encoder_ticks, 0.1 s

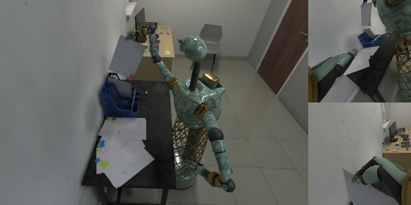R joints 157 63 109 60 30 109 -97, 273 -547 630, 88 -17 -44, -27 -95 -16, 0, tips 14 31 106, 17 39 105, 3 40 105. L joints 129 45 -51 68 -134 103 45, 262 381 228, -15 -39 -91, -53 81 -26, 25, tips 46 -87 62, 22 -121 81, 4 -129 85. Torso joints 652. Camera 696 653 1102, -37 -66 -66, -88 47 2
3839,2768,3292,2728,2390,3288,949,0,14,31,106,17,39,105,3,40,105,3516,2559,1471,2826,527,3222,2560,25,46,-87,62,22,-121,81,4,-129,85,652

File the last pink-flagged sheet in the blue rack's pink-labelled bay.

3838,2797,3278,2727,2369,3280,953,0,14,47,101,17,35,102,3,37,104,3517,2558,1471,2827,527,3222,2560,25,46,-87,62,23,-120,81,4,-129,85,651
